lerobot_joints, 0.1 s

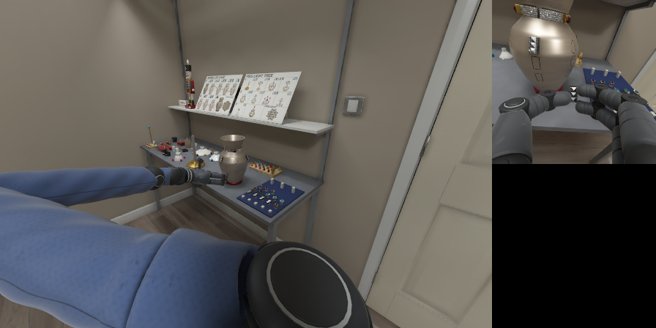R joints 99 -10 109 112 0 20 -1, 457 -875 857, -49 -81 -32, -87 48 10, 7, tips 0 -16 159, 15 13 160, -15 13 160. Torso joints 432. Base. Head -72 22. Camera 85 -92 1284, 28 -88 -38, -95 -31 0
{"j1.pos": 99.4, "j2.pos": -10.3, "j3.pos": 108.9, "j4.pos": 111.7, "j5.pos": -0.4, "j6.pos": 20.1, "j7.pos": -1.4, "grip.pos": 4, "thumb_x.pos": 0.0, "thumb_y.pos": -15.9, "thumb_z.pos": 158.7, "index_x.pos": 15.2, "index_y.pos": 13.2, "index_z.pos": 160.3, "middle_x.pos": -15.2, "middle_y.pos": 13.3, "middle_z.pos": 159.9, "t1.pos": 431.8, "forward.pos": 0.0, "left.pos": 0.0, "turn_left.pos": 0.0, "pan.pos": -72.2, "tilt.pos": 22.3}

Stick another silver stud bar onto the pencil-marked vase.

{"j1.pos": 89.9, "j2.pos": -10.6, "j3.pos": 107.0, "j4.pos": 105.7, "j5.pos": -9.1, "j6.pos": 23.8, "j7.pos": 4.2, "grip.pos": 0, "thumb_x.pos": 0.0, "thumb_y.pos": -10.2, "thumb_z.pos": 155.4, "index_x.pos": 15.2, "index_y.pos": 8.5, "index_z.pos": 158.0, "middle_x.pos": -15.2, "middle_y.pos": 8.5, "middle_z.pos": 157.6, "t1.pos": 431.5, "forward.pos": 0.1, "left.pos": 0.0, "turn_left.pos": 0.0, "pan.pos": -72.1, "tilt.pos": 22.4}
